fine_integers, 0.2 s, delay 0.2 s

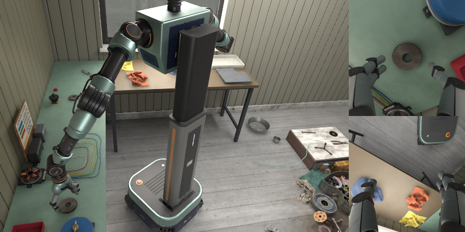R 352 -378 271, 0 0 -100, 0 100 0, 126, tips 0 -75 146, 12 74 147, -12 74 147. L 3 666 47, 0 0 -100, -26 96 -1, 90, tips 0 54 145, 12 -53 147, -12 -53 147. Base. Camera -788 906 1123, 51 -60 -61, -72 -69 8
35176,-37817,27127,0,-31399,-12,12610,0,-7490,14558,1152,7364,14674,-1151,7364,14674,258,66615,4670,-4156,31112,-79,8985,0,5414,14548,1151,-5288,14677,-1152,-5274,14680,0,0,0

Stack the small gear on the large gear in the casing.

35161,-37814,27141,3,-31402,-13,12610,0,-7487,14560,1152,7360,14675,-1151,7360,14675,3,66604,1859,-4151,31117,-67,9016,0,5408,14552,1151,-5323,14674,-1151,-5285,14673,-5,4,-1
